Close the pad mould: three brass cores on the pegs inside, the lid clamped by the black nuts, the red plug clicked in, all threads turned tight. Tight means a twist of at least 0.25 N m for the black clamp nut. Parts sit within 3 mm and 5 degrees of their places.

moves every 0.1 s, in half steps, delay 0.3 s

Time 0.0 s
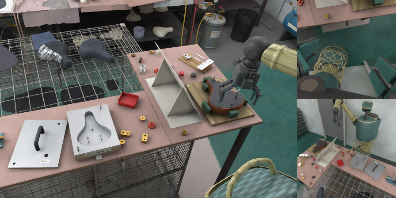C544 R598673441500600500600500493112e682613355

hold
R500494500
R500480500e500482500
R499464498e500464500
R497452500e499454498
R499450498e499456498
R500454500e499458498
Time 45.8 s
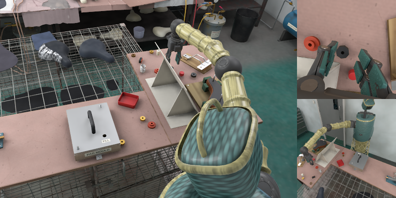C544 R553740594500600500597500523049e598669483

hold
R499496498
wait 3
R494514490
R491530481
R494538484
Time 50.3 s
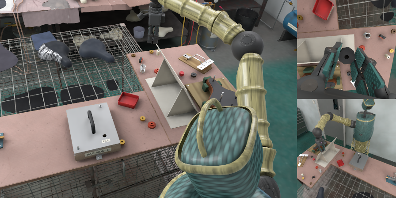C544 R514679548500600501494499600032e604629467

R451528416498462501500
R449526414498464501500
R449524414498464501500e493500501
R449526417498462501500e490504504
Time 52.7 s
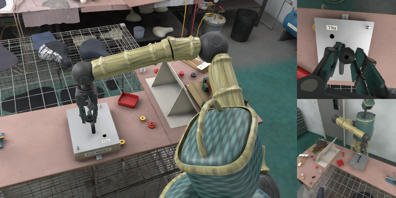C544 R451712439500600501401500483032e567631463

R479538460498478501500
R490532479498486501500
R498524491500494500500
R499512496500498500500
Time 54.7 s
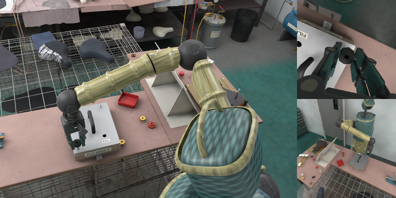C544 R441730421500600500412500453032e550640462

R500516500
hold
hold
R499504498500544500500e499488493
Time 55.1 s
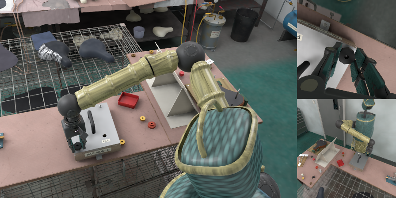C544 R442735422500600500412500453032e549643463

R499504498500588500500
R499504498500604500500e493458474
R499504498500606500500
R499502498500606500500e491454468
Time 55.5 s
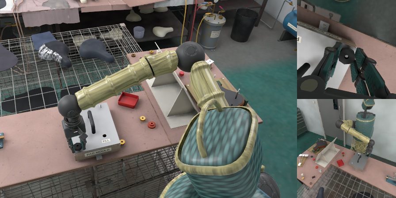C544 R442735422500600500403500474031e549639461

R497502500500606500500
R497502500500606500500e487454461
R497502500502606499500
R497502500502606499500e484450451
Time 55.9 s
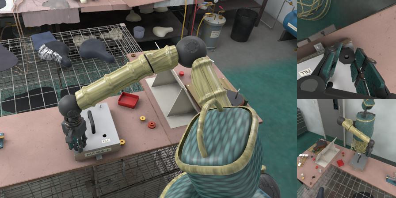C544 R442735422500600499414500551031e547629454

R497502500502606499500
R496502501500608500500e480450443
R496500501500606500500
R496500501500606500500e478454435
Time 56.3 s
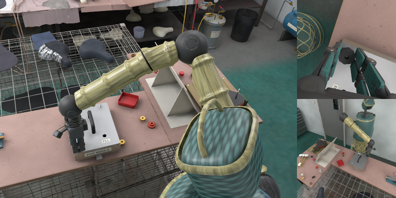C544 R442736421500600500476500597031e544618444

R496500501500606500500
R496500501500606500500e474458427
R496500501500606500500
R496500501501606502500e471464421
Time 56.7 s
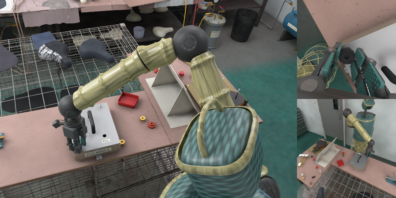C544 R442736421500600500544500590031e541611434

R496500501503604500500
R496498501501600502500
R497498503501596502500e474480433
R497498503502594499500e489492472
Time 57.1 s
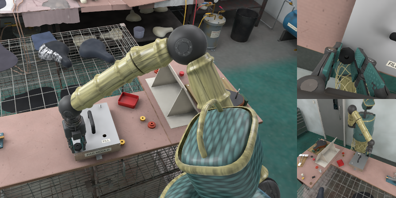C544 R442736421500600499598500522031e533601414

R497498503500592500500e498500494
R497498503500592500500e498500494
R497498503500594500500e496498493
R497498503500592500500e498500501
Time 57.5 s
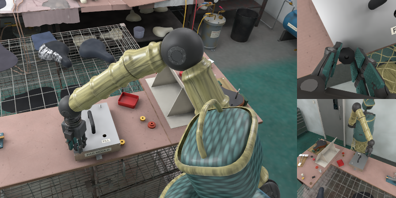C544 R442736421500600499588500452031e531598406

R498498501500592500500e500502503
R498498501500590500500e499500498
R498498501500562500500e497500497
R498498501500524500500
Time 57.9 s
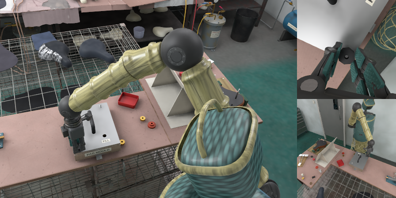C544 R442736421500600500545500411031e530598406

hold
hold
R498498501500500500515
hold
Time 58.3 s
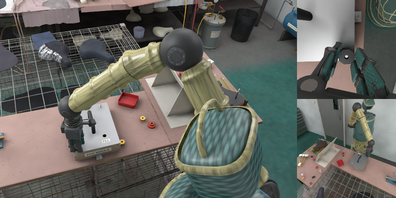C544 R442736421500600500502500400031e530598405

hold
hold
R499500498500482500500
R499500498500440500500e518514548
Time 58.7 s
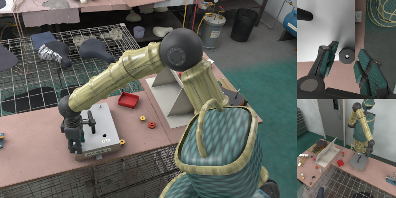C544 R442736422500600500501500400046e530598405

R500500500500406500500
R503502503500392500500e531530584
R502500499500390500500e531538587
R500500497500390500500
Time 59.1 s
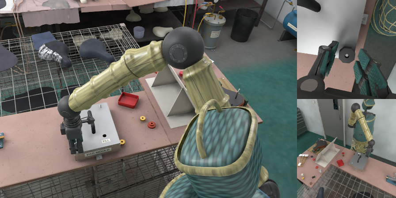C544 R441736421500600500531500405047e532599410

R500502500502390499500e524546577
R500500500502390499500
R500500500500390500500e522550571
R500500500500390500500
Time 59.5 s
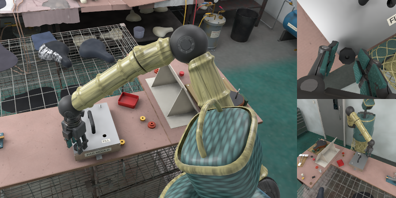C544 R441736421500600500592500460047e538607427

R500502500499392498500e518554561
R499502498499390498500e516558558
R500502500500390500500e516556552
R502500499500390500500
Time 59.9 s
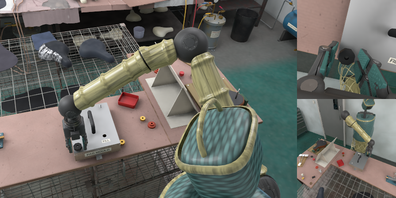C544 R441736422500600500586500550047e544620446

R500500497500390500500e511550540
R499500498500390500500e510552539
R500502500500390500500e509550535
R500502500500392500500e508546530
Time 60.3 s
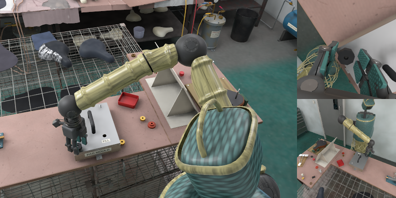C544 R441736421500600500521500598047e547632456

R502500499500396500500e505544527
R499500498500396500500
R500502500500396500500e504540520
R500500500500394500500e504542520
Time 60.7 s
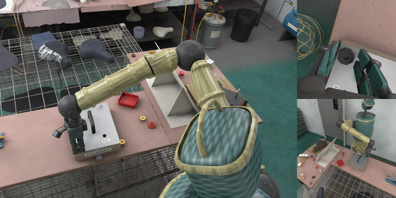C544 R442736422500600500442500582047e549642463

R500500500500394500500e503540519
R500500500500394500500e500536516
R500502497500396500500e502536514
R499500498500394500500e501534513
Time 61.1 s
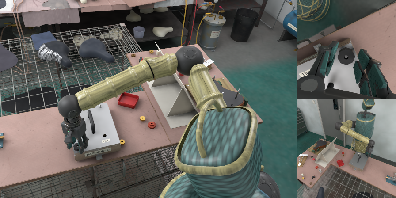C544 R441736422500600500403500526047e550649466

R502500499500394500500e503532513
R500500500500396500500e502530511
R500502500500396500500e501532510
R500500500500394500500
